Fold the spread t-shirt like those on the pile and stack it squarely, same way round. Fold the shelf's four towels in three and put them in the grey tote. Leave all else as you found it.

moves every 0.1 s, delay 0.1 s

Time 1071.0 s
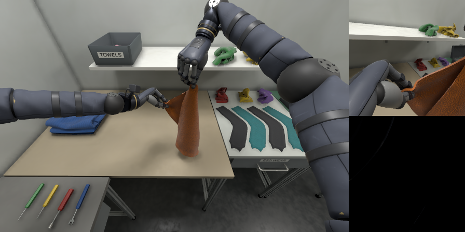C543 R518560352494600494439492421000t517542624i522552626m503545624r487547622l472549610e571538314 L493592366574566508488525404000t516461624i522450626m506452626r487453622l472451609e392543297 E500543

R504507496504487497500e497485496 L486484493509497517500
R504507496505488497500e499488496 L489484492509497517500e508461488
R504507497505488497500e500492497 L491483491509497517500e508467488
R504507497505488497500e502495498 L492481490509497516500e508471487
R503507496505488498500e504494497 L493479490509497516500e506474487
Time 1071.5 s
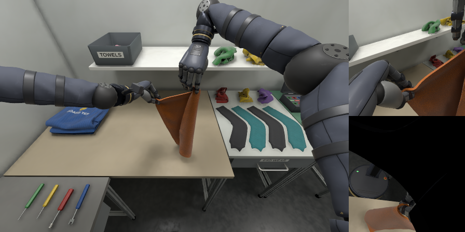C543 R520564351500600501457501409000t517542624i522552626m503545624r487547622l472549610e570531312 L485585363552582523484536408000t516461624i522450626m506452626r487453622l472451609e395521291 E500543

R503507496506489498500e505495497 L495478489509498517500e506478488
R503506496506489498500e505496498 L497477488509498517500e505481488
R503506497505490499500e505498498 L498477488508498515500e505483490
R503505497504492499500 L499479489507498513500e505486491
R502504498503494499500 L500485492506498510500e504490494
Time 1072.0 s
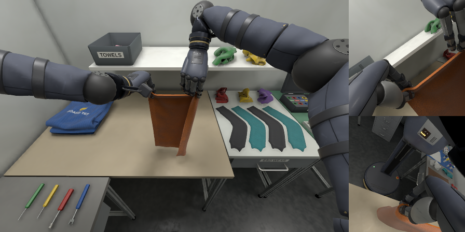C543 R522568349502599512479512403000t517542624i522552626m503545624r487547622l472549610e572529311 L481572357523588541475546415000t516461624i522450626m506452626r487453622l472451609e397510284 E500543

R501502499502496499500 L500490495504499506500e503495497
R500501500501498500500 L500495498502499503500e501497499
R500500500500499500500 L499498499e500499500
Le499500500
hold
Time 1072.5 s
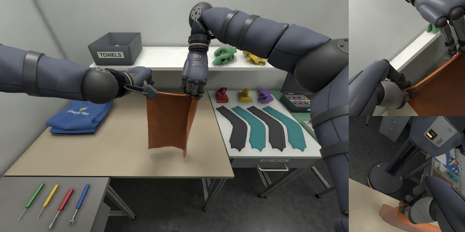C543 R523569349502599515484515402000t517542624i522552626m503545624r487547622l472549610e573529310 L481569355515588546473548417000t516461624i522450626m506452626r487453622l472451609e399507282 E500543

hold
hold
hold
hold
hold
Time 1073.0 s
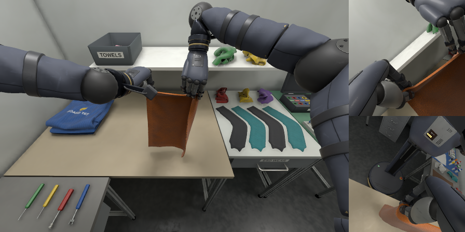C543 R523569349502599515484515402000t517542624i522552626m503545624r487547622l472549610e573529310 L481569355515588546473548417000t516461624i522450626m506452626r487453622l472451609e398507282 E500543

hold
hold
hold
hold
hold
